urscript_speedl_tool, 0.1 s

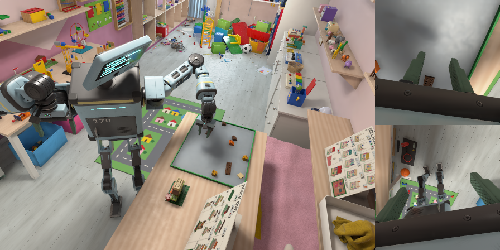R -468 656 674, 0 100 0, -98 0 -19, 110. L 178 973 1052, -1 100 0, -92 -1 39, 43. Base. Camera 1081, 5 65 76, 100 -8 0

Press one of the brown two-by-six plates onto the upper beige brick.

speedl(in_tool([0.000, 0.000, 0.000, 0.00, 0.00, 0.00]), a=5) # right
rq_move(0) # right
speedl(in_tool([-0.241, 0.005, 0.029, 0.00, 0.00, 0.00]), a=5) # left
rq_move(154) # left
set_base([0.000, 0.000, 0.00])
